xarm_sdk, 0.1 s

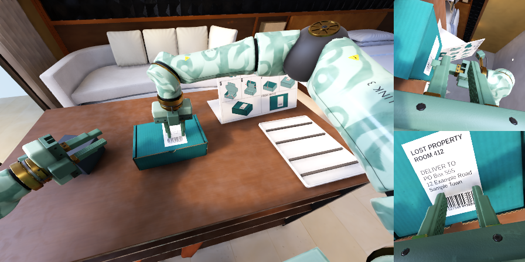R 544 -46 92, 0 0 -100, -9 -100 0, 36. L 521 164 157, 62 -78 -10, 7 -7 99, 26. Base. Head -16 46. Camera 199 -22 451, 67 -19 -72, -27 -96 0
right.set_servo_cartesian([544.1, -46.4, 92.1, -179.9, -0.2, -5.4])
right.set_gripper_position(277)
left.set_servo_cartesian([520.9, 164.4, 156.6, 95.9, 0.7, 38.8])
left.set_gripper_position(197)
base.move(0.0, 0.0, 0.0)
head.move(-16.0, 45.8)

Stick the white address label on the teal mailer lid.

right.set_servo_cartesian([524.6, -46.2, 92.4, -179.9, -0.1, -5.4])
left.set_servo_cartesian([520.6, 164.5, 156.9, 95.9, 0.7, 38.8])
base.move(0.0, -0.1, 0.0)
